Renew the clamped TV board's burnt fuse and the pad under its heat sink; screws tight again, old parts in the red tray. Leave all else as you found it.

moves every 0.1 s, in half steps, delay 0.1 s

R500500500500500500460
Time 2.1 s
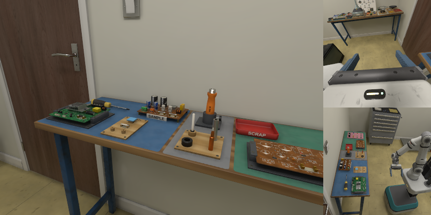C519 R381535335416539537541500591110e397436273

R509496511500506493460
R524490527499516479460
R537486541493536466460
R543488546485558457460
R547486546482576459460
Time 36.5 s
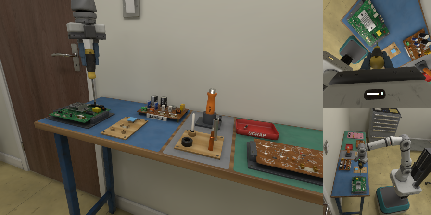C519 R437524415501600499585500553031e407441330

R430502543500558500500
R451506531500558500500
R471510518501556502500
R490508506501536502500
R497502502500514500500
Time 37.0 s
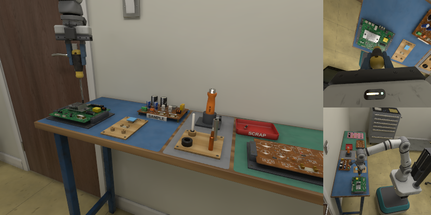C519 R424525424500600499600500506031e403443336

hold
hold
R502510503
R505522508
R505528508
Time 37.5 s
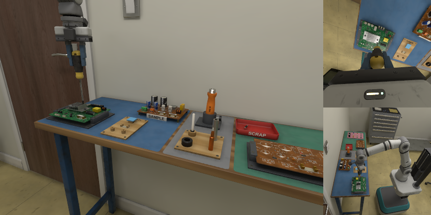C519 R424527424500600499600500503031e403444337

R503526505
R501520502
R500514500500492500500
R500508500500452500500
R500506500500408500500
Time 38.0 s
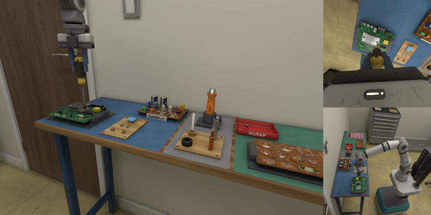C519 R424532425500600500600500508031e404445340

R500506500499382498500
R500506500499376498500
R502506499499374498500
R503506501499374498500
R503506501499374498500
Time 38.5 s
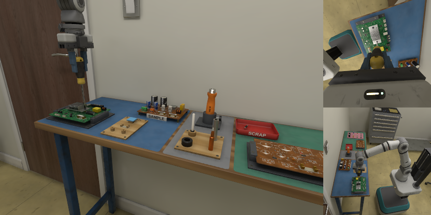C519 R424532425500600500544500590031e404445339

R502504499501376497500
R503504501501374497500
R501504502501374497500
R501504502501374497500
R501504502502376499500
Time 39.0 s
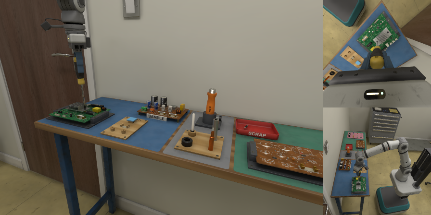C519 R424532425500600500440500580031e404445339

R501504502502376499500
R502504503502374499500
R501504502502374499500
R501504502502374499500
R499504503502376499500
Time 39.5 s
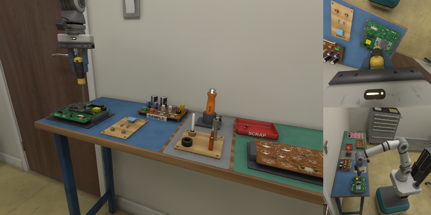C519 R425532425500600500401500484031e404445339

R499504503502376499500
R499504503502374499500
R499504503503374501500
R499504503503374501500
R499504503501384502500
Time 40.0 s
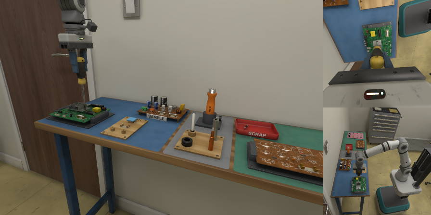C519 R425532425500600500469499405031e404445340

R498504501501424502500
R498504501503468501500
hold
hold
R500494500
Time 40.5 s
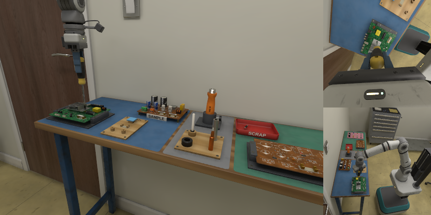C519 R425532425500600500514500401031e404445339

R502484499501508502500
R502484499501548502500
R502492499500594500500
R500498500500618500500
R499498498500622500500
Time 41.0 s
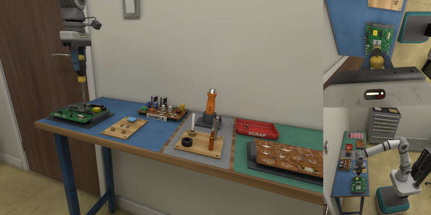C519 R425530425500600500471500404031e404444338

R499498498500624500500
R499500498498624501500
R498500501498624501500
R498500501500624500500
R497498499500624500500
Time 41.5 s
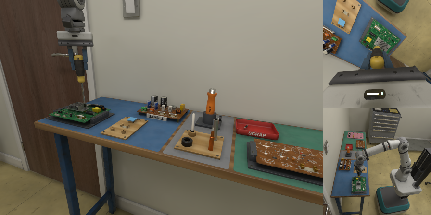C519 R425530425500600500402500482031e404444338

R499498498501622502500
R500498500501622502500
R500500500500624500500
R498500501500624500500
R498500501500624500500
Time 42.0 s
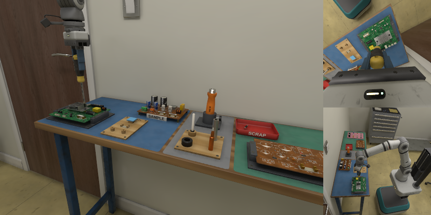C519 R424530425500600500438500579031e404444338

R500498500500624500500
R500498500500624500500
R500500500500624500500
R500500500500624500500
R500500500500624500500
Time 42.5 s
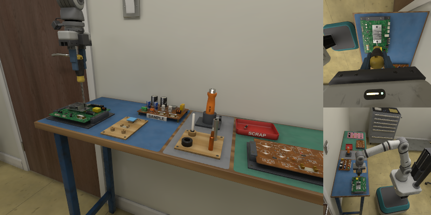C519 R424530425500600499542500591031e404445339

R500498500500624500500
R502502499500624500500
R503506501500616500500
R500512500502576499500
R500514500502522499500
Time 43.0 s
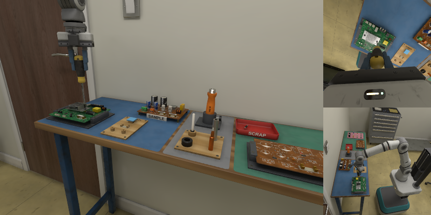C519 R425531425500600499600500509031e404445339

R499510498500456500500
R500504500500408500500
R500504500500382500500
R500504500499374498500
R499504498499374498500
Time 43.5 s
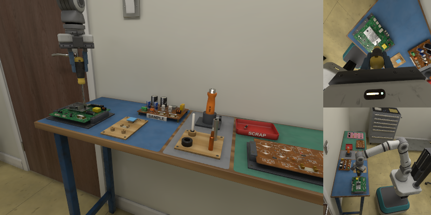C519 R424532425500600500578500562031e404445339

R499504498499374498500
R500504500499374498500
R502504499499374498500
R502504499500374500500
R502504499500374500500
